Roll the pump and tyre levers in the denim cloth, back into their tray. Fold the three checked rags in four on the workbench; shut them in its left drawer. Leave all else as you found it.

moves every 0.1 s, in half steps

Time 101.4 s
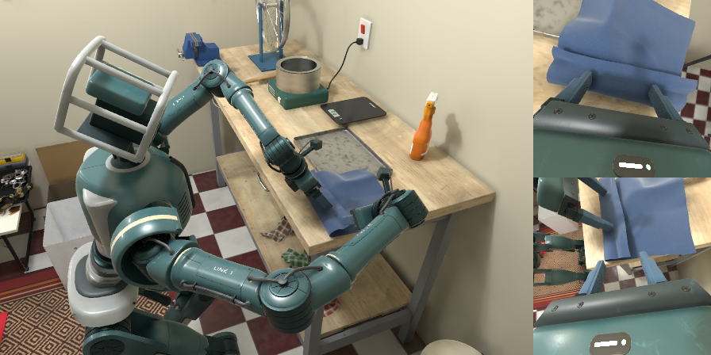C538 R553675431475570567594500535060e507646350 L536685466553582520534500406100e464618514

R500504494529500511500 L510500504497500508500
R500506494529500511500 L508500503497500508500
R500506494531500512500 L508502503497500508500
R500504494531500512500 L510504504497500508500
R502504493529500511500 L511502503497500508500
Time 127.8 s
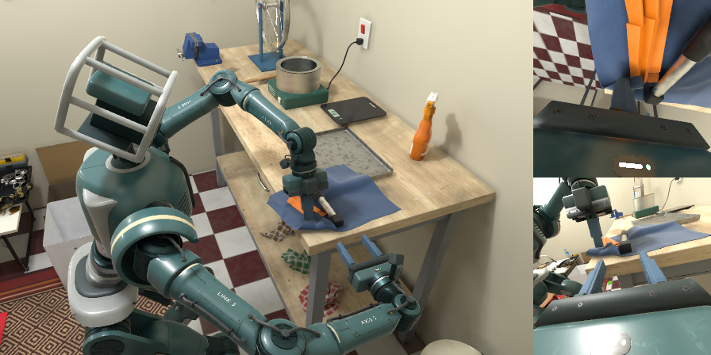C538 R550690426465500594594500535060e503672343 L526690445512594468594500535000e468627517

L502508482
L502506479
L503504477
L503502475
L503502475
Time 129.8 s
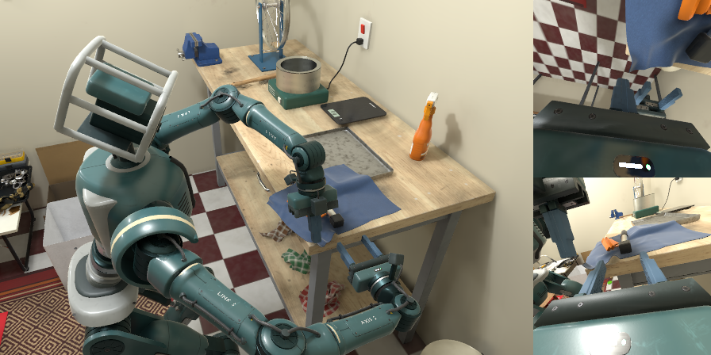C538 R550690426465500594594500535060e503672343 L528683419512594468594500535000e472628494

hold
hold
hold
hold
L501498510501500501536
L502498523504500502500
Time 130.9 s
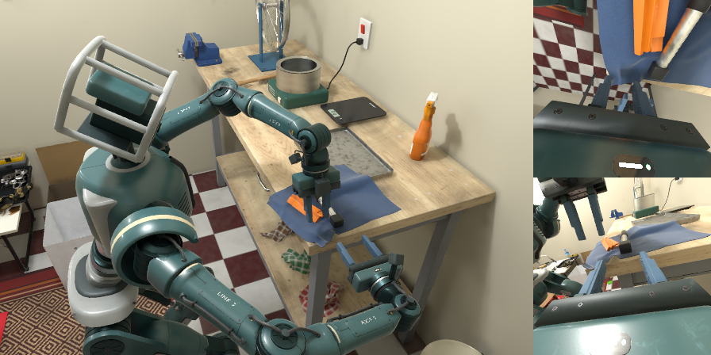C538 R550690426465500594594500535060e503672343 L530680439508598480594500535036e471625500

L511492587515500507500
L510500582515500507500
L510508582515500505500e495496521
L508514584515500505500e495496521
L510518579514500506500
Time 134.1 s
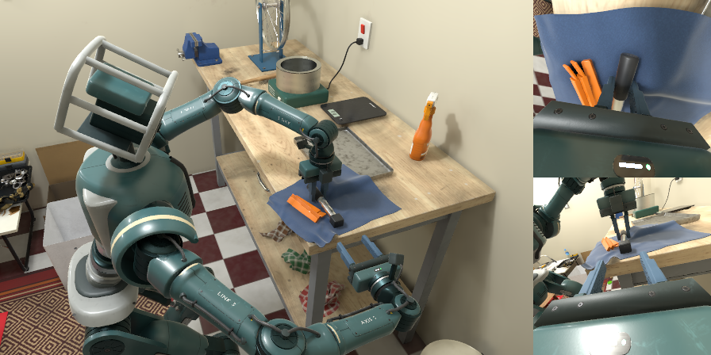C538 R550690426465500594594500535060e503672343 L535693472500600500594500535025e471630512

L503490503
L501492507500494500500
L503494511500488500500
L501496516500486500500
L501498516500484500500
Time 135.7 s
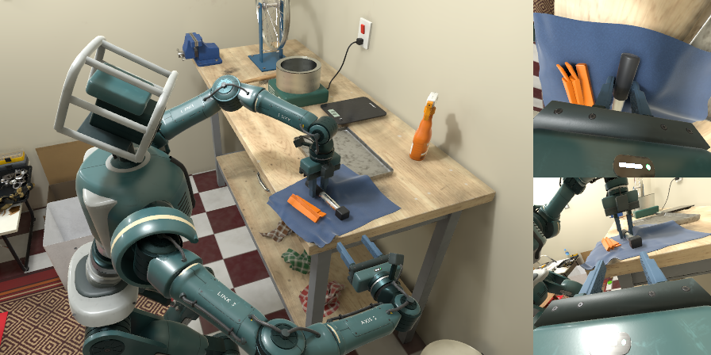C538 R550690426465500594594500535060e503672343 L535694478500600500586500550033e470630515

hold
hold
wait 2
L500494500500500500516
L500488500
L500478500
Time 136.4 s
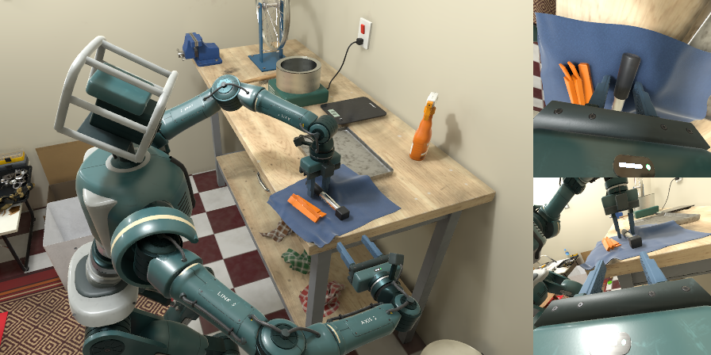C538 R550690426465500594594500535060e503672343 L535693478500600500586500550041e470629515

L500468500
L497462497
L493464493500502500500
L492472489500510500500
L488484487501518499500e494484494
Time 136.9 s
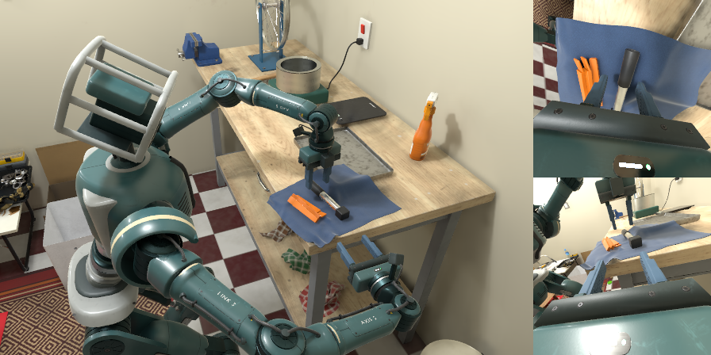C538 R550690426465500594594500535060e503672343 L534684476500600500588500548050e469626514

L488492487501526499500e494486497
L489494488503530500500
L489496488503532500500
L489498486501532501500
L488500487500532500500
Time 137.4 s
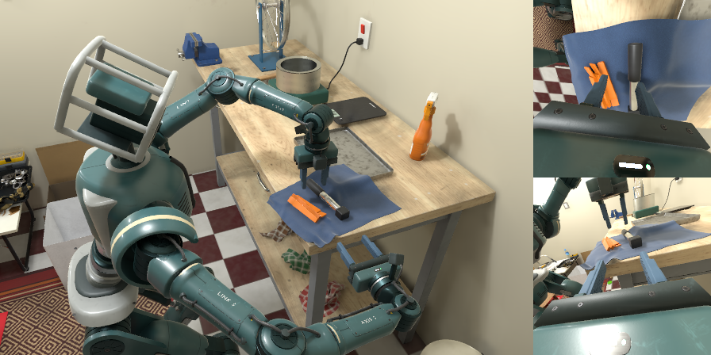C538 R550690426465500594594500535060e503672343 L531682473500600502598499521050e468623513

L486502486501532499500
L486500483501532499500
L485500481503532500500
L483502483503532500500
L483502483501530499500
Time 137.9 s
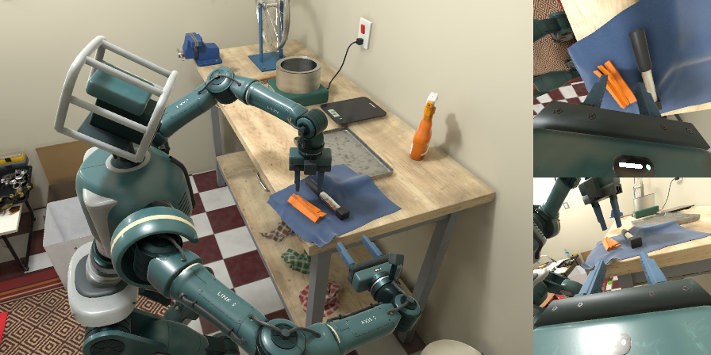C538 R550690426465500594594500535060e503672343 L526682468502600504599499490050e467623514

L485502484501532499500
L486502483501532501500
L486502483501532501500
L485502484501532499500e497494497
L483502483501532499500e496492498
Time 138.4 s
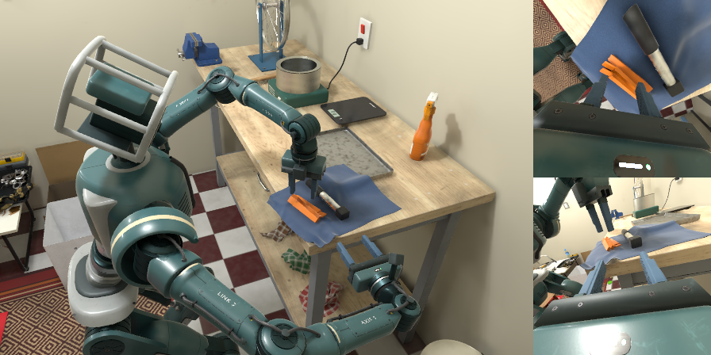C538 R550690426465500594594500535060e503672343 L522683464504600504592498460050e467622514

L485500481501530499500
L486502483503532500500
L485502484503532500500
L485502481500532500500
L485502481500532500500
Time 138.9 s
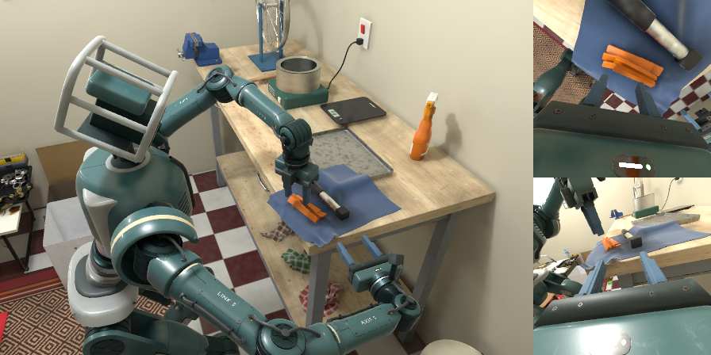C538 R550690426465500594594500535060e503672343 L518683459506600505575499434050e467622514

L486502486503528500500
L488502487503524500500
L492500489500518500500
L496500493500512500500
L497500497
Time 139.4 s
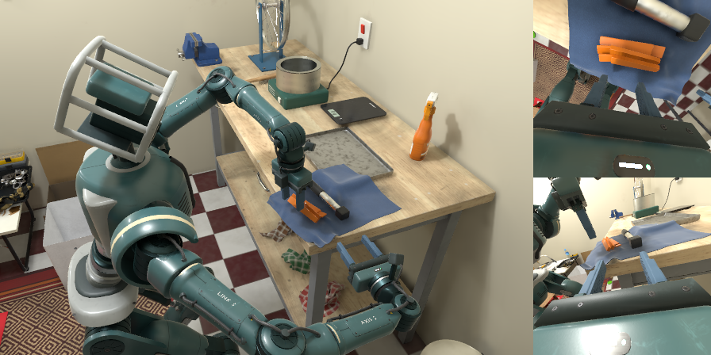C538 R550690426465500594594500535060e503672343 L515684455507600505560500420050e467622513

hold
L500500500500500500500
hold
L500502500
L500504500
L500508500
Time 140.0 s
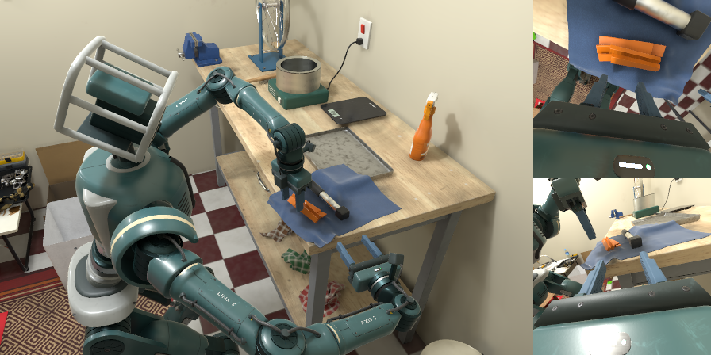C538 R550690426465500594594500535060e503672343 L515684455507600505559500419050e467623513

L500514500
L500520500
L500522500
L500524500
L500526500
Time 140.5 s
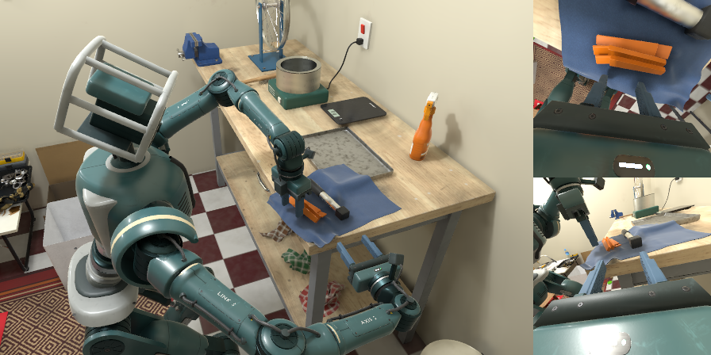C538 R550690426465500594594500535060e503672343 L515690455507600505559500420050e468625514

L501526501
L508518503e502502496
L514508506e502500496
L515500507501502499500
L514500509
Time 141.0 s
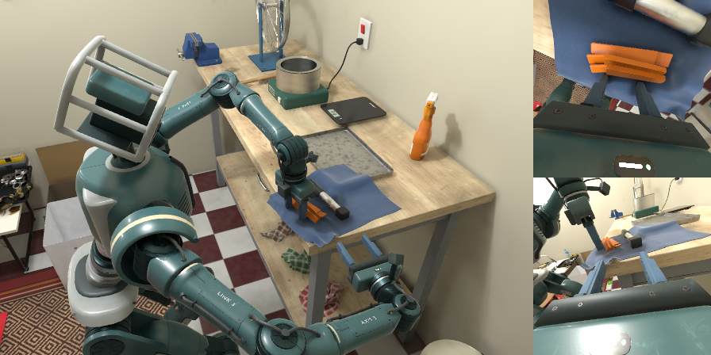C538 R550690426465500594594500535060e503672343 L518693457507600505559500419050e469626513

L513500510500502500500
L513500510500504500500
L513500510500504500500
L513500510
L511500512500504500500
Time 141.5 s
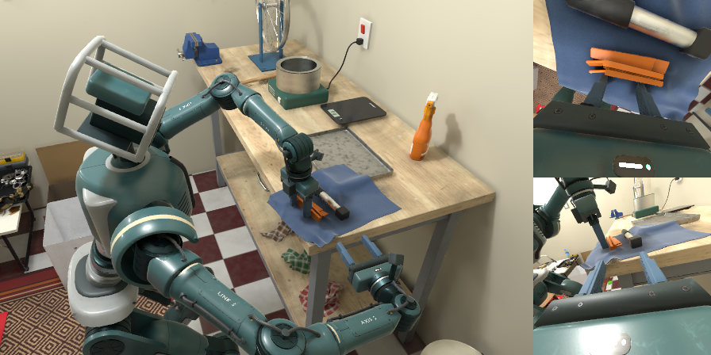C538 R550690426465500594594500535060e503672343 L521693459507600505556500417050e470628514

L511500512500504500500
L511500509500504500500
L511500509500504500500
L511500509500504500500
L513500510
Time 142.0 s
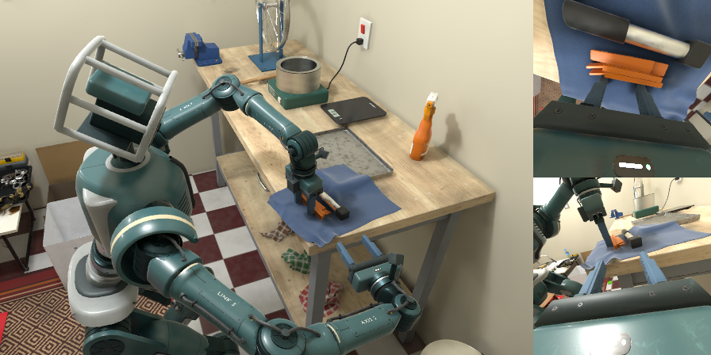C538 R550690426465500594594500535060e503672343 L524693462507600505553500415050e470629515

L513500510500502500500
L511500512500504500500
L510500510500504500500
L510500507500504500500
L508500506
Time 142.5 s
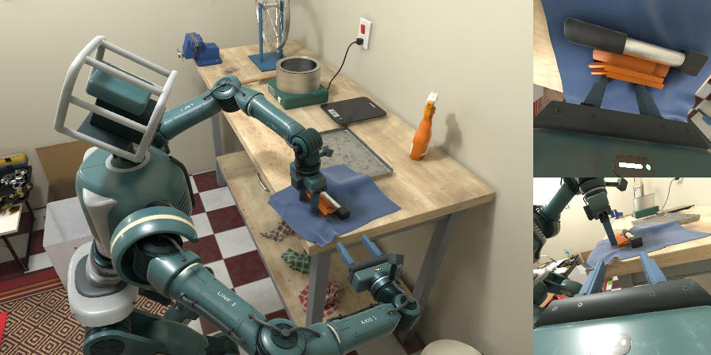C538 R550690426465500594594500535060e503672343 L527693465507600504550500414050e471630515

hold
hold
L501500501
hold
hold
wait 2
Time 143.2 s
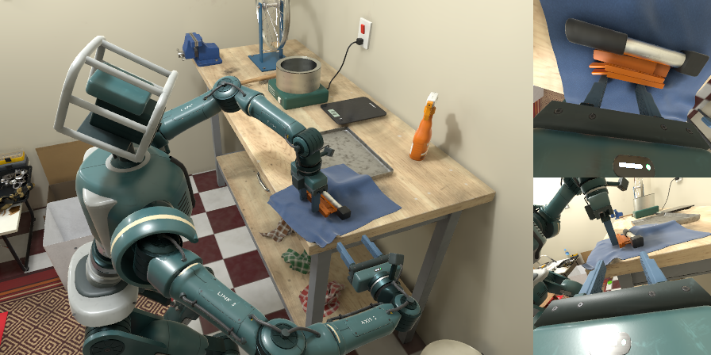C538 R550690426465500594594500535060e503672343 L528693465507600504550500414050e471631515

L499498499501500499540
L496496498500500497540
L493496496502500496540
L489494494503500494539
L485490490504500493500
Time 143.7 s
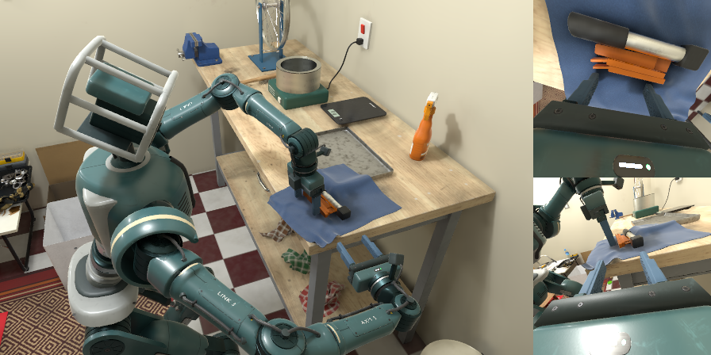C538 R550690426465500594594500535060e503672343 L526692464510599506550500414079e470629516

L482486490506500492500
L475484485510500485500
L469480480513500476500
L465476478516500473500
L464478479516500473500
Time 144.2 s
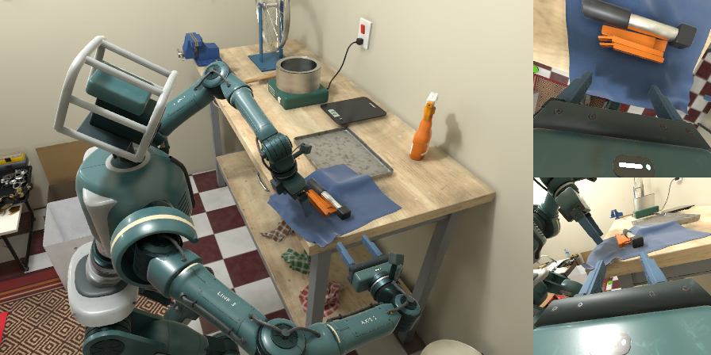C538 R550690426465500594594500535060e503672343 L518687459530594518550500414100e465619513

L465482478516500473500e472452465
L465488478515500475500e474454458
L466498480513500476500
L465508481513500476500
L464514479515500478500
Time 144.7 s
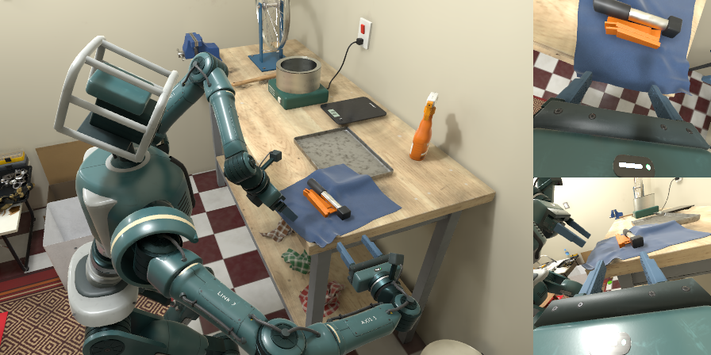C538 R550690426465500594594500535060e503672343 L508686453551580530550500414100e459608502

L464514479515500478500
L469512482513500479500
L472510485510500482500
L480506488507500487500
L487504493504500493500
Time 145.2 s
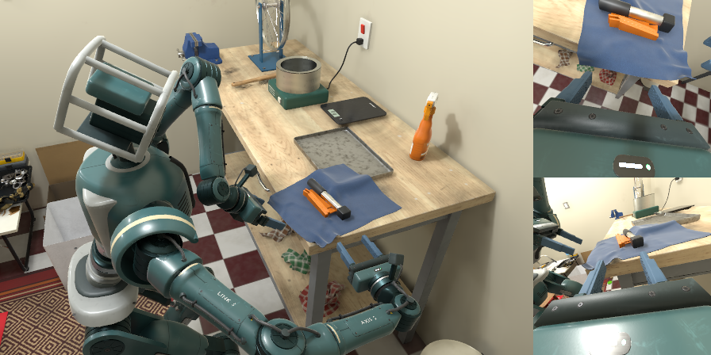C538 R550690426465500594594500535060e503672343 L501688449564567537550500414100e456605488

hold
hold
hold
L499504501501502499492
L498510504501506499500
L501520510500510497500
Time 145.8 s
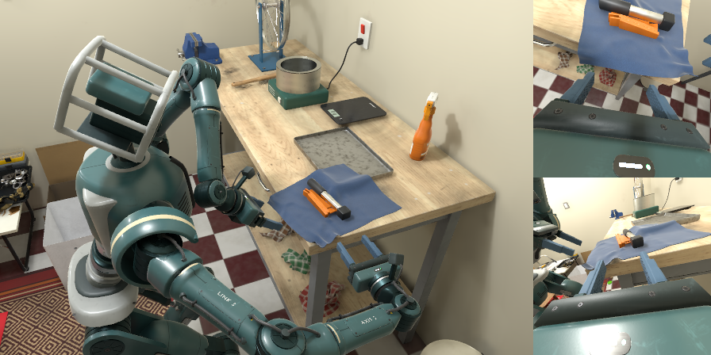C538 R550690426465500594594500535060e503672343 L500690449565566537549500413092e456605487

L501526516502512496500
L498532518503516494500e513512510
L500534520503516494500e525524520
L507530519502514493500e529532525
L512522516503510492500e528532523
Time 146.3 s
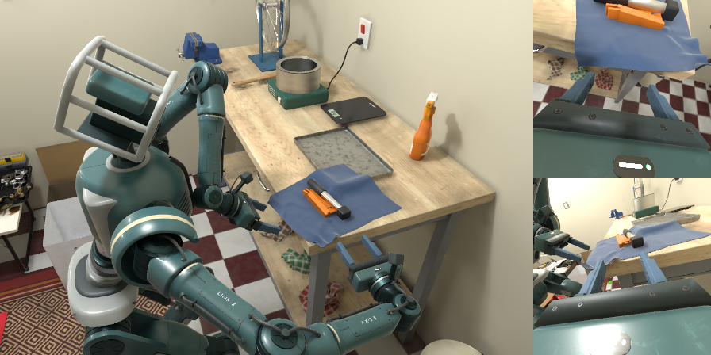C538 R550690426465500594594500535060e503672343 L501698454573562528536500407092e460610491

L518514513504506493500e522528517
L524506513504502493500e517520512
L525504512503500492500e514518509
L524502510503500492500e513516507
L520496509502500493500e506508506
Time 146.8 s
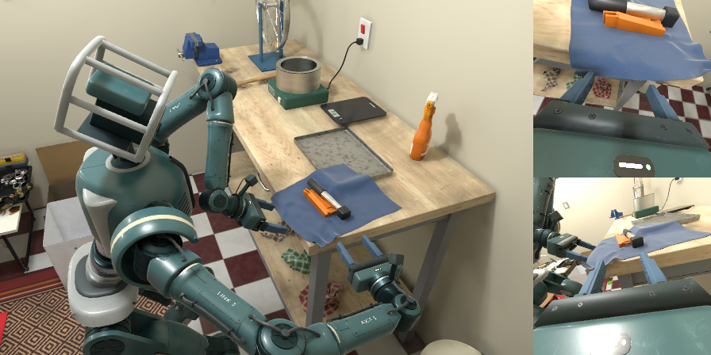C538 R550690426465500594594500535060e503672343 L507700458578555528534500406092e465616494

L515488507500498494500e497498506
L508482503e494492506
L503478500501500499500e491488508
L501478501
L501478501
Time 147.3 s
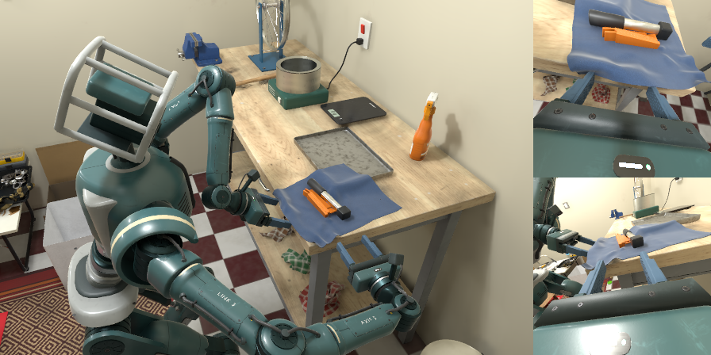C538 R550690426465500594594500535060e503672343 L509695459580553529534500406092e464614496

L503478500
L506482503
L513484505499498501500
L515488505500496503500
L517490506500496503500
